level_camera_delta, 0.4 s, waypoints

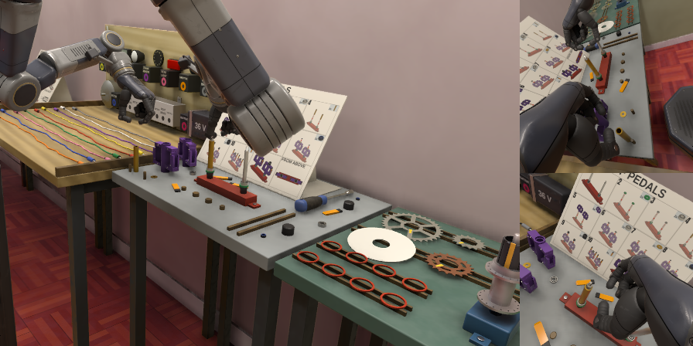R -81 252 1056, -21 96 19, 56 -4 83, 12, tips 18 28 107, 18 65 108, 7 44 70, -10 41 61, -22 40 55. L -317 259 1153, -2 98 -20, -95 4 32, 12, tips 18 -28 106, 17 -67 107, 6 -43 74, -10 -40 66, -22 -39 59. Base. Camera 390, 3 30 95, 100 -9 0

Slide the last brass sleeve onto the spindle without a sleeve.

R543486422501482507499t500501500i499501500m500500504r500498504l501500505 L504530499518524495501t500500500i500500500m500500500r500500499l501500500 B500500500
